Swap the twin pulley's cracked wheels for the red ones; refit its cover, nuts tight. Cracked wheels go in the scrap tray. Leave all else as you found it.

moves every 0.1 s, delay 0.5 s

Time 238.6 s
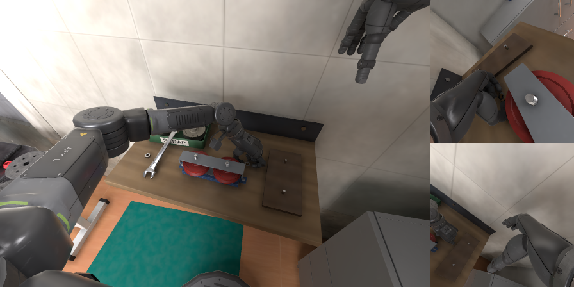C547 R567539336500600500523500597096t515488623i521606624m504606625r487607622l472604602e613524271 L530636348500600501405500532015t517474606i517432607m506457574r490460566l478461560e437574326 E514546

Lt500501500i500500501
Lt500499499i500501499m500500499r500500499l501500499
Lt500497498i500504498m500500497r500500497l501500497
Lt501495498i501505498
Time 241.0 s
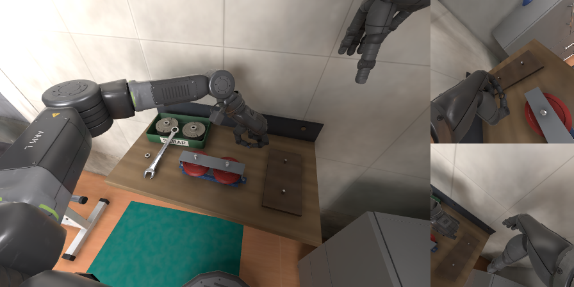C547 R567539336500600500523500597096t515488623i521606624m504606625r487607622l472604602e613524271 L529609348500600500401500516005t518468606i518440608m506455563r490458556l478458551e430558327 E514546

L489501494500453500500
L489498494501451499500
L489500493500451500500
L489500493500451500500e549497510
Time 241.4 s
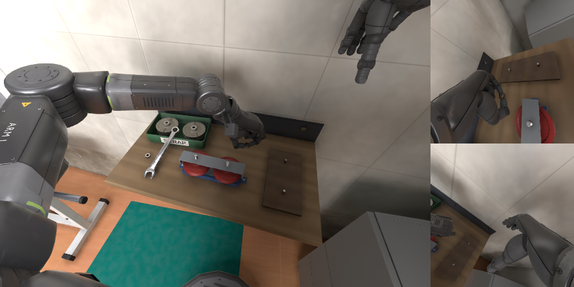C547 R567539336500600500523500597096t515488623i521606624m504606625r487607622l472604602e614524271 L526608346500600501406500467006t518468606i518440608m506455563r490458556l478458551e422551325 E514546

L489500494500451501500e556491508
L489500494500451501500e558492506
L489500493500451501500e559484503
L488502492500451501500e558475500
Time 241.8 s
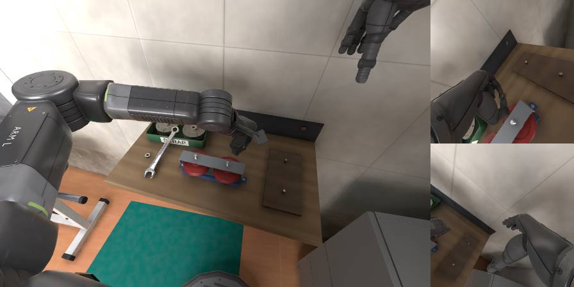C547 R567538336500600500523500597096t515488623i521606624m504606625r487607622l472604602e614524271 L523608343500600500442500419006t518468606i518440608m506455563r490458556l478458551e424554325 E514546

Re512507489 L488500493500451501500e556464496
L487501493499451501500e553464492
L488499493499451501500e549465489
L488500494500453501500e544471488
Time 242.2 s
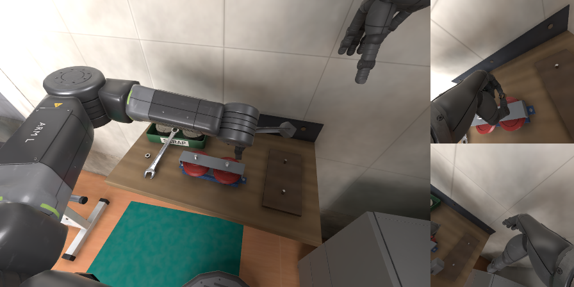C547 R567539336500600500523500597096t515488623i521606624m504606625r487607622l472604602e614524271 L519608341500600500504500400006t518468606i518440608m506455563r490458556l478458551e437553328 E514546

L490501494500457500500e538481489
L492503496500470500500e529493493
L494507497499483500500
L496507499499493500500
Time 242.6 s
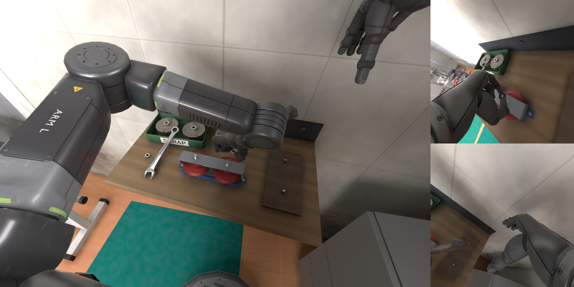C547 R567539336500600500523500597096t515488623i521606624m504606625r487607622l472604602e613524271 L515608338500600500564500424006t518468606i518440608m506455563r490458556l478458551e451541328 E514546

hold
hold
hold
hold
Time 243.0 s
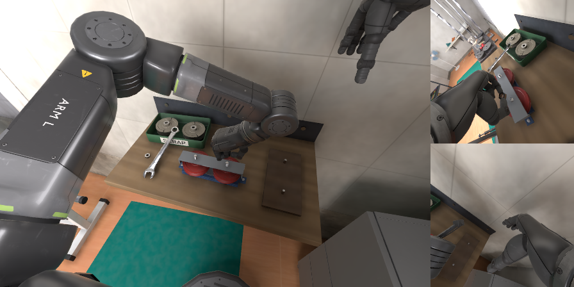C547 R566539336500600500523500597096t515488623i521606624m504606625r487607622l472604602e613524271 L511608336500600500595500470006t518468606i518440608m506455563r490458556l478458551e460532325 E514546

hold
L498507499
L498513499
L499517499
L499517499
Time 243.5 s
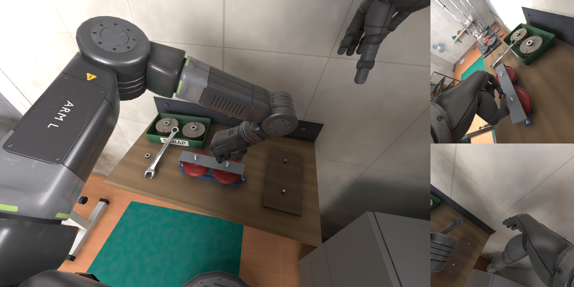C547 R567539336500600500523500597096t515488623i521606624m504606625r487607622l472604602e613524271 L511610336500600499597500476006t518468606i518440608m506455563r490458556l478458551e460534325 E514546

L498514499
L498510499
L498508500
L498507499
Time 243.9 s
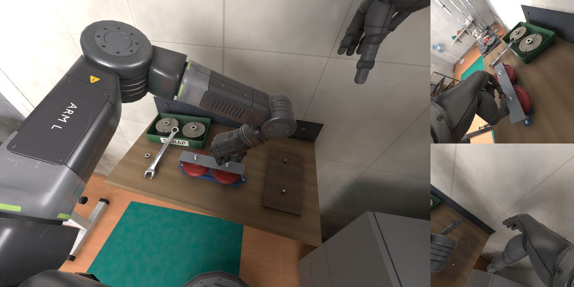C547 R567539336500600500523500597096t515488623i521606624m504606625r487607622l472604602e613524271 L511613336500600499597500476006t518468606i518440608m506455563r490458556l478458551e460535326 E514546

L498505499
hold
hold
hold
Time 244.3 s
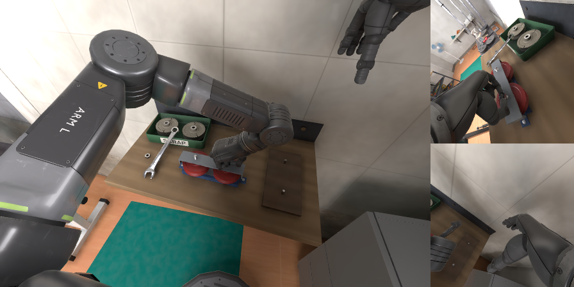C547 R567539336500600500523500597096t515488623i521606624m504606625r487607622l472604602e613524271 L511618336500600499597500476006t518468606i518440608m506455563r490458556l478458551e461539326 E514546

hold
L498502499500501500500
L498502499500502500500
L498502499501507500500
L498502500501515500500
L498502500500533500500e507488496
L497501501500550500500
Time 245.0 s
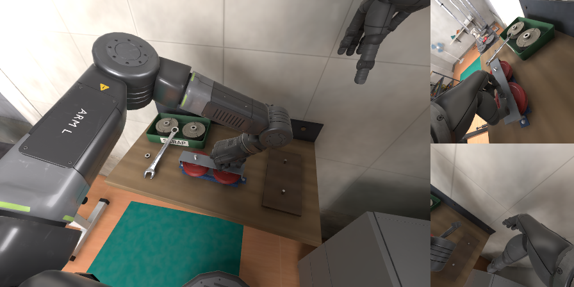C547 R567539336500600500523500597096t515488623i521606624m504606625r487607622l472604602e613524271 L511619335500600499597500476006t518468606i518440607m506455563r490458556l478458551e462540326 E514546

L497501501500560500500e483493501
L498501502500563500500
L499501502500563499500
L499501501500564499500e466489497
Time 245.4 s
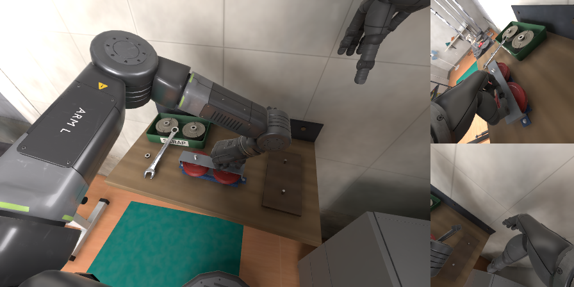C547 R567539336500600500523500597096t515488623i521606624m504606625r487607622l472604602e613524271 L511619336499600500593501462005t519467606i518440607m506455563r490458556l478458551e461539326 E514546

L500501501500563500500
L500501501500563500500e464491493
L500501500500563500500
L500501500500559499500e483484491
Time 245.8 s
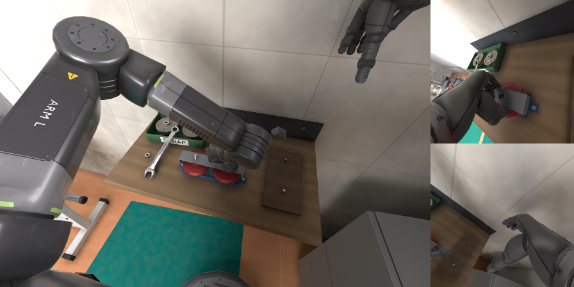C547 R567538336500600500523500597096t515488623i521606624m504606625r487607622l472604602e613524271 L511619336499600500538500407005t518467606i518440607m506455563r490458556l478458551e451534326 E514546

L500501500500543499500
L499500499500524499500
L499501499500513499500
L499501499500510499500
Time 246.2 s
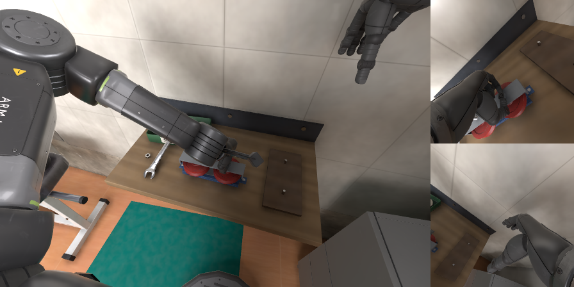C547 R567539336500600500523500597096t515488623i521606624m504606625r487607622l472604602e614524271 L511619337499600500455499411005t518467606i518440607m506455563r490458556l478458551e431532324 E514546

L499501499500510500500
L499501499500510500500
L499501499500509500500
L499501499500509500500
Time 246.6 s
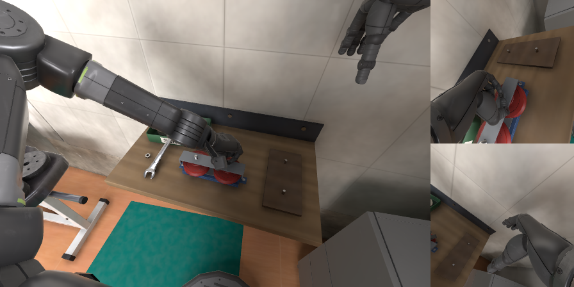C547 R567539336500600500523500597096t515488623i521606624m504606625r487607622l472604602e614524271 L512619337500600501416500445005t518467606i518440607m506455563r490458556l478458551e423527320 E514546

L499501499500510500500e530483499
L499501499500510501500e529484499
L499501500500510501500e524490500
L498500502501509500500e512502503
